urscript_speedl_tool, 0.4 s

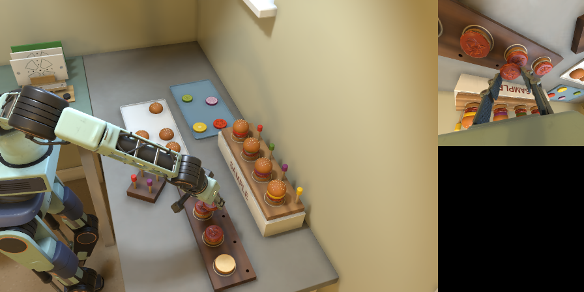R 18 953 766, 24 88 40, -87 0 50, 52. Base. Camera 1044, 3 69 73, 100 -4 0

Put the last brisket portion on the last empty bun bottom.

speedl(in_tool([0.150, -0.160, -0.084, 0.00, 0.00, 0.00]), a=5)
rq_move(163)
set_base([0.000, 0.000, 0.000])
